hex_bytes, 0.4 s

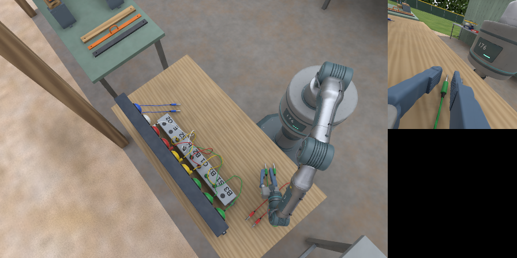R 274 1333 258, -1 35 93, 100 0 1, 23. Base. Camera 1382, -9 93 36, 100 9 0

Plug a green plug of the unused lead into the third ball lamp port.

8037F7816800800800BD7800800800
